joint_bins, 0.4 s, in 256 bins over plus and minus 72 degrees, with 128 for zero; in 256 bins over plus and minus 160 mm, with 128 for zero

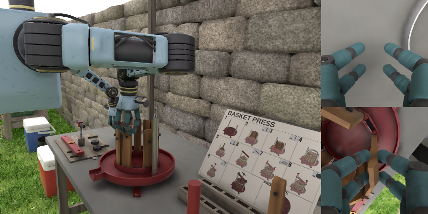R joints 88 20 -101 110 -94 80 62, 361 -5 207, -3 0 -100, -88 -47 3, 8, tips 19 -13 130, 19 11 131, -19 12 131, -19 -12 131. L joints 81 54 -123 61 -81 39 24, 553 472 64, 25 7 -97, 93 25 26, 26, tips 19 21 131, 19 -21 131, -19 -21 131, -19 21 131. Torso joints 731. Base. Camera -33 -768 493, 56 80 -22, 82 -57 3

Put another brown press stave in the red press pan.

125 127 125 127 124 125 128 0 128 128 128 128 128 128 128 129 129 128 126 129 128 128 128 128 128 128 128 59 128 128 128 128 128 128 128 128 128 128 128 128 128 128 128 128
